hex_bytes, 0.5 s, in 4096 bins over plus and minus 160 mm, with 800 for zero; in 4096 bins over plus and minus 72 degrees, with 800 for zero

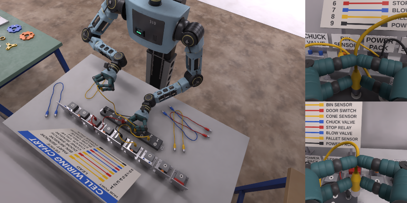R -243 718 527, -44 18 -88, -89 0 45, 0, tips 19 -5 107, 19 7 109, -19 12 108, -19 -13 107. L -49 849 351, -40 0 -92, -92 -1 40, 0, tips 19 6 107, 19 -5 107, -19 -12 107, -19 12 108. Base. Camera 930, 5 84 54, 100 -6 0

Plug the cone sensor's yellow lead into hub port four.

8018047FC800800800FED8008008008008008008008008008008008007747FD7F5804802803FFF800800800800800800800800800800800800800800800
